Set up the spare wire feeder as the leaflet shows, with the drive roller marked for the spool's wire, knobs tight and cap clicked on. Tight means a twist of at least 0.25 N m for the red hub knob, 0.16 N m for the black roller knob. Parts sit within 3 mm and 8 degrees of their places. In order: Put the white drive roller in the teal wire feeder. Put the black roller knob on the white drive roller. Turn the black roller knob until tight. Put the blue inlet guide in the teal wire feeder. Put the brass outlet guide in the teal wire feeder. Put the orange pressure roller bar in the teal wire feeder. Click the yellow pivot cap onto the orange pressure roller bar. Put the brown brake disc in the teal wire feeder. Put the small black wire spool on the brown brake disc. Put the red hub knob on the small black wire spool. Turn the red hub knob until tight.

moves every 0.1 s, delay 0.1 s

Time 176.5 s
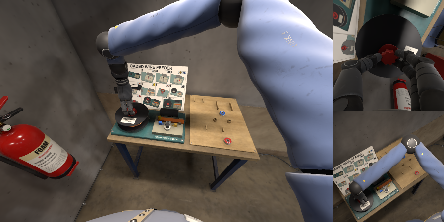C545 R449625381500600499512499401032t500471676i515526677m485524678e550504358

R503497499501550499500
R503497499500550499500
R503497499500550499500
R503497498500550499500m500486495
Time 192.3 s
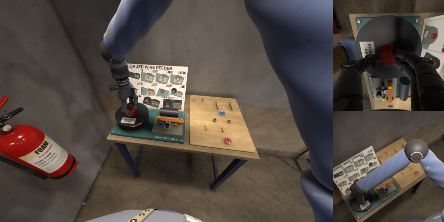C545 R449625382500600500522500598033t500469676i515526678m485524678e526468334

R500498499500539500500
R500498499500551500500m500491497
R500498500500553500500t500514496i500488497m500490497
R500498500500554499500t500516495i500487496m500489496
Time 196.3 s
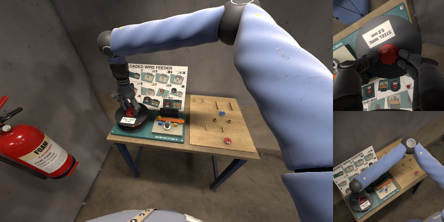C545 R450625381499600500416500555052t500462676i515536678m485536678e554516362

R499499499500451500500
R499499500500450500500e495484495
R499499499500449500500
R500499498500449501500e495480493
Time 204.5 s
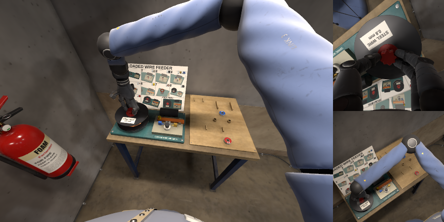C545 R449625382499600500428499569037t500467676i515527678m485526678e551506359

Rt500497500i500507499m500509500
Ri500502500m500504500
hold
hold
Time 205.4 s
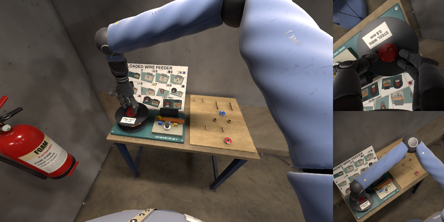C545 R449622381499600500427499569054t500461676i515537678m485537678e551503358

R500461489t500490500i500510500m500510500e501463484
R500461483t500496500i500504500m500504500e501462482
R501462479t500490500i500511500m500510500e504470485
R501466478t500496500i500504500m500504500e506479489
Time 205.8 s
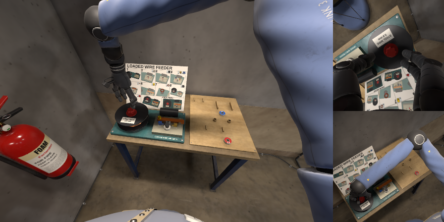C545 R449604376499600501427499569071t500452676i515546678m485546678e552489352

R501474482t500489500i500511500m500511500e505486493
R500481487t500497500i500503500m500504500e504490495
R500489492t500490500i500510500m500510500
R499494495t500489500i500511500m500511500
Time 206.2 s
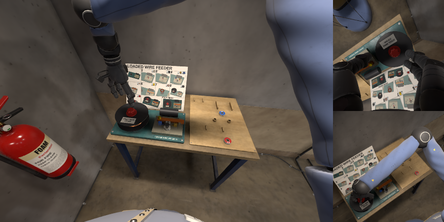C545 R450594370499600501427499569088t500444676i515554678m485555678e554481348

hold
R499498499
hold
hold
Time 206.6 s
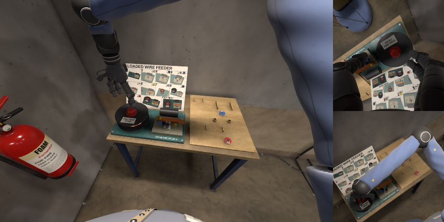C545 R450593369499600500427499569109t500433676i515565678m485565678e555480347

hold
hold
hold
hold
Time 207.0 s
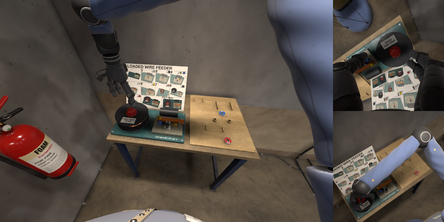C545 R450593369499600500427499569109t500433676i515565678m485565678e555480347

hold
hold
hold
hold
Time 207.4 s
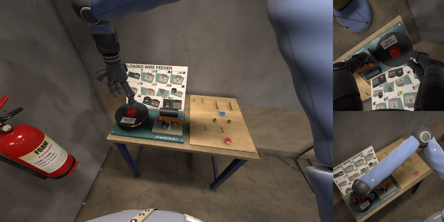C545 R450593369499600500427499569109t500433676i515565678m485565678e555480347

done
